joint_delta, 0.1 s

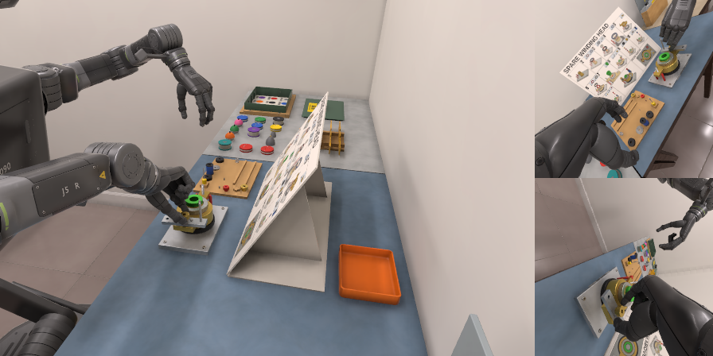R joints 116 51 -109 122 89 -33 -31, 463 -76 82, 49 6 -87, -10 99 2, 14, tips 15 27 124, 15 67 125, 7 44 74, -10 40 66, -21 39 60. L joints 92 76 -60 121 94 -75 11, 434 274 161, 0 0 -100, -81 58 0, 61, tips 15 -9 124, 24 -85 126, 6 -85 125, -10 -40 66, -21 -40 59. Torso joints 194. Base. Camera 619 -703 533, 2 87 -50, 100 -1 3

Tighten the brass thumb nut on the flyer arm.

R428510587433722429167499t500500500i500500500m500500500r500500500l500500500 L504499502500502496501500t500500500i500500500m500500500r500500499l499500499 T498 B500500500
